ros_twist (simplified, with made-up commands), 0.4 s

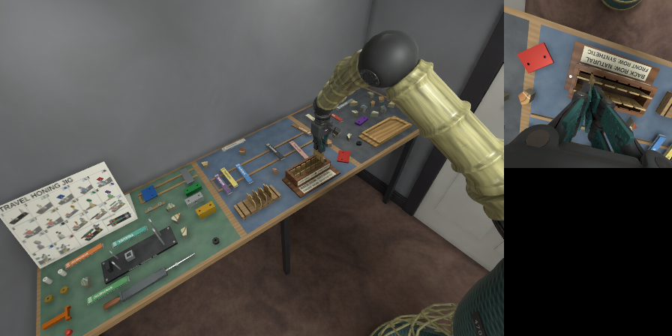R 560 -705 144, 1 0 -100, 72 70 0, 3. Base. Camera 590 233 954, 23 -67 -71, -97 -21 -11

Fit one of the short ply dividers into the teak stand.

twist: {linear: {x: 0.000, y: 0.000, z: -0.015}, angular: {x: 0.00, y: 0.00, z: 0.00}}
gripper: {position: 0.000}
cmd_vel: {linear: {x: 0.000, y: 0.000}, angular: {z: 0.000}}
